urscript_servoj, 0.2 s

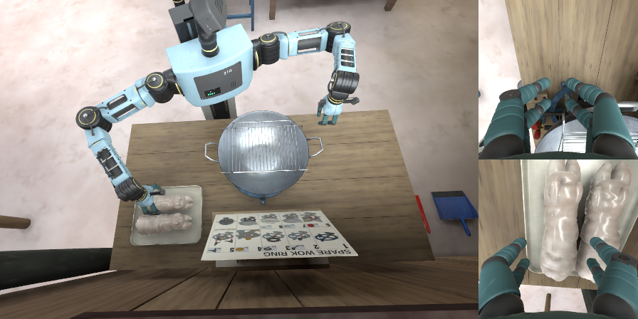R joints 82 87 -89 102 88 -83 29, 413 -454 860, 0 0 -100, 97 -23 0, 93, tips 18 -54 131, 19 55 131, -19 54 131, -19 -55 131. L joints 103 79 -85 114 -80 105 15, 402 349 1007, 0 0 -100, 93 -36 0, 22, tips 19 19 131, 19 -19 131, -19 -19 131, -19 19 131. Torso joints 635. Base. Camera 739 -120 1831, -35 8 -93, 37 93 -5
servoj([1.4355, 1.5175, -1.5578, 1.7860, 1.5395, -1.4486, 0.5063]) # right
rq_move(43) # right
set_thumb([0.018, -0.054, 0.131]) # right
set_index([0.019, 0.055, 0.131]) # right
set_middle([-0.019, 0.054, 0.131]) # right
set_ring([-0.019, -0.055, 0.131]) # right
servoj([1.7896, 1.3783, -1.4762, 1.9891, -1.4049, 1.8324, 0.2679]) # left
rq_move(205) # left
set_thumb([0.019, 0.019, 0.131]) # left
set_index([0.019, -0.019, 0.131]) # left
set_middle([-0.019, -0.019, 0.131]) # left
set_ring([-0.019, 0.019, 0.131]) # left
set_torso([0.635])
set_base([0.000, 0.000, 0.0000])

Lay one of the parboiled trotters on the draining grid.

servoj([1.4124, 1.5000, -1.5731, 1.7865, 1.5275, -1.4130, 0.5931]) # right
set_index([0.019, 0.054, 0.131]) # right
set_middle([-0.019, 0.055, 0.131]) # right
set_ring([-0.019, -0.054, 0.131]) # right
set_ring([-0.019, 0.018, 0.131]) # left
set_base([0.000, 0.000, 0.0002])
